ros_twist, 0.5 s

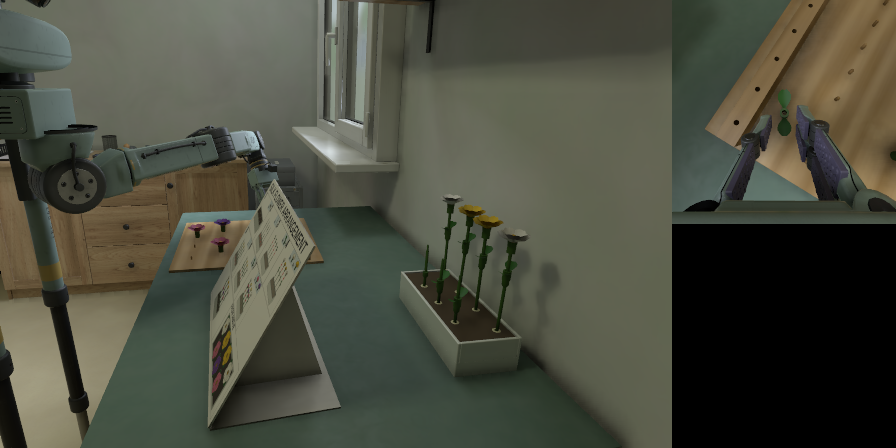R 660 478 56, 25 -44 -87, -87 -49 0, 31. Base. Camera 566 -929 465, 20 93 -31, 98 -21 2

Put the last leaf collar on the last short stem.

twist: {linear: {x: 0.001, y: 0.000, z: -0.034}, angular: {x: 0.00, y: 0.01, z: 0.00}}
gripper: {position: 0.031}
cmd_vel: {linear: {x: 0.000, y: 0.000}, angular: {z: 0.000}}
